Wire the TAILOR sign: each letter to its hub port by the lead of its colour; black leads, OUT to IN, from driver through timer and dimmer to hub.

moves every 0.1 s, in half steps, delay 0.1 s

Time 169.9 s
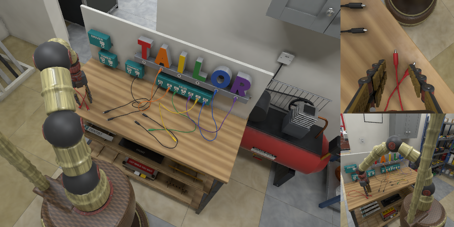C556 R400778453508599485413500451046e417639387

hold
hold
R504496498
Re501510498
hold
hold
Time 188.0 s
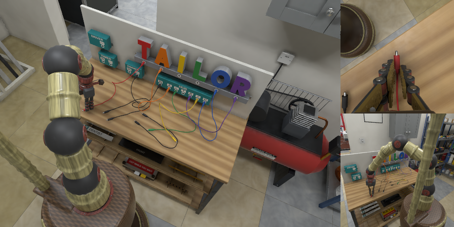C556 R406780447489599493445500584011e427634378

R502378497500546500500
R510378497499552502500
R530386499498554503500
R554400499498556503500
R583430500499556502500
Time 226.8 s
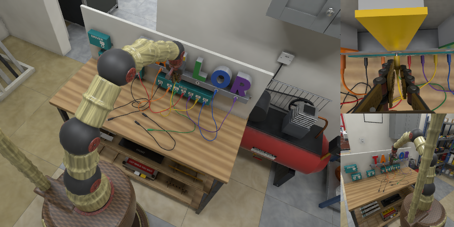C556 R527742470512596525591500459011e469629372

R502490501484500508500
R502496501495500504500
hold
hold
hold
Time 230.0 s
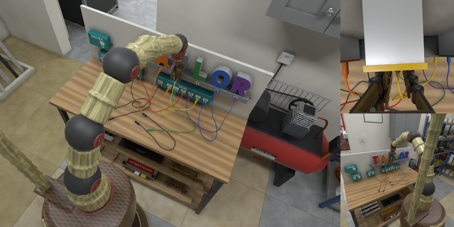C556 R527740473509598520591500459022e471630374

R470466435501486498500
R456488413500470500500
R455514412497452500500
R460534421496436502500
R467546433494428501500
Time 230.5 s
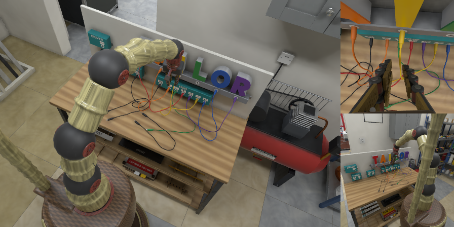C556 R520737457506597522597499476022e465622362

R468548438494426501500
R468546438496426499500
R468544438497426500500
R466544437497426500500
R468544438497426498500
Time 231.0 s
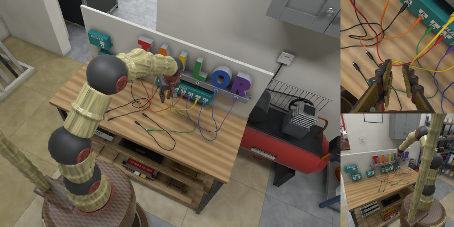C556 R511749441492598519592500539022e465622357

R468546438497426498500
R468548438497426498500
R469550439498426499500
R471550443500428497524
R475554448500430497500
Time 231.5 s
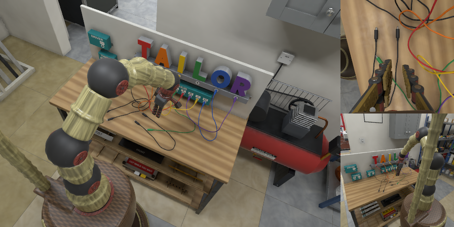C556 R503762426484598509550500587022e466624356

R478558458498434496500
R486558471498448499500
R492550487498466499500
R497530493500484500500
hold
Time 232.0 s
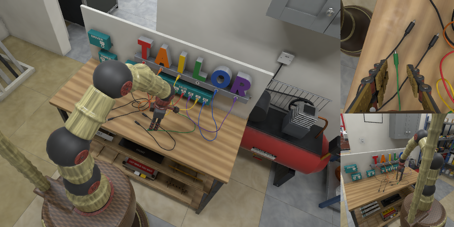C556 R499777417483599499501501600046e469630362

hold
hold
hold
R510516500499500487476
R518534498500500476500
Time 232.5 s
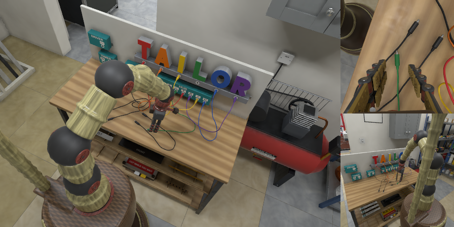C556 R499778417483599500500500600046e469630361

R514542498500500476500
R508536499502500484500
R506524499501500491500
R501512498
R491502499
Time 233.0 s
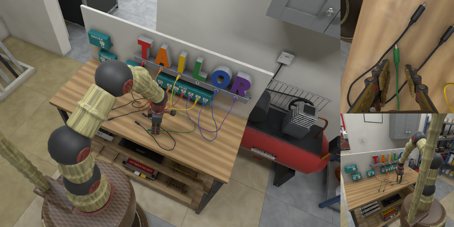C556 R502787417498600500500500600027e468633365

R478500499
R470500498
R471500496500500503500
R489498495500502514500
R507498497500502524500
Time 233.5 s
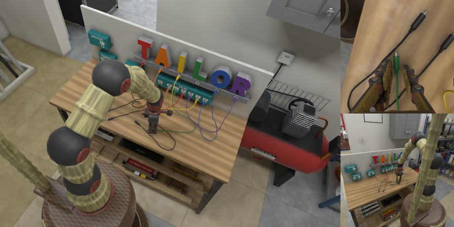C556 R497787417499600500500500600022e465632365

R514498500501500520500
hold
hold
hold
R500502497502500501478
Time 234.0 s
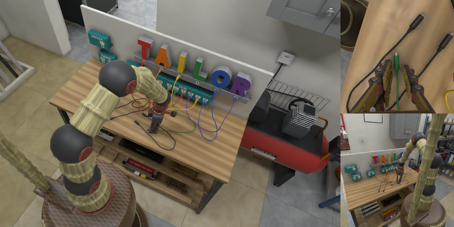C556 R498786417488599499501501600022e470634366

hold
hold
hold
hold
hold
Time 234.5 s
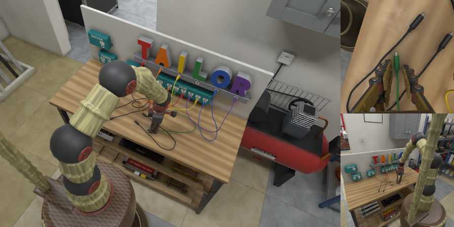C556 R498786417487599499501501600020e470634365

hold
hold
hold
hold
hold
